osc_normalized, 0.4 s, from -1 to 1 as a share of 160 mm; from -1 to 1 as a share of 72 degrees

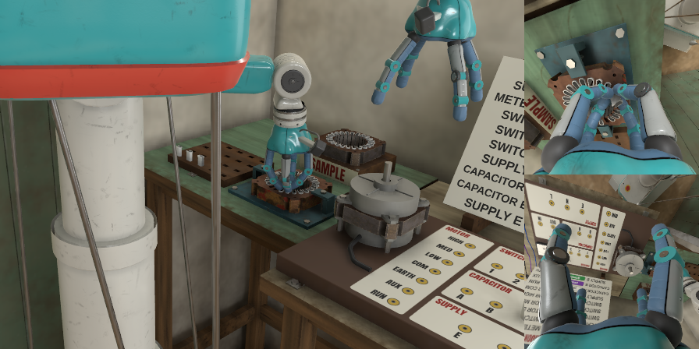R 419 -6 322, 0 0 -100, 0 100 0, 126, tips 0 -73 123, 72 0 123, 0 72 123, -72 0 123. L 355 311 54, 8 2 -100, -48 -88 -5, 10, tips 0 12 121, 5 0 119, 0 -12 121, -17 0 124. Base. Camera -24 -689 534, 28 87 -40, 96 -28 6

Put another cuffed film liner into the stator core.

[0.000, 0.000, 0.000, 0.000, 0.000, 0.000, -1.00, 0.000, 0.000, 0.000, 0.000, 0.000, 0.000, 0.000, 0.000, 0.000, 0.000, 0.000, 0.000, -0.028, 0.011, 0.013, -0.024, -0.096, -0.025, 0.78, 0.000, 0.015, 0.006, 0.042, 0.000, 0.018, 0.000, -0.014, 0.012, 0.009, 0.000, 0.000, 0.000, 0.000, 0.000]
